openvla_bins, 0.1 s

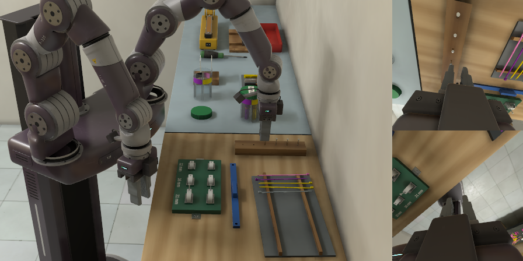R -136 159 1354, 1 87 49, -54 42 -73, 24. L 209 12 1701, -2 86 51, -5 51 -86, 20. Base. Camera 920, 0 -87 -49

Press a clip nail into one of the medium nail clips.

128 128 128 128 128 128 66 131 127 132 128 128 128 54 128 128 128
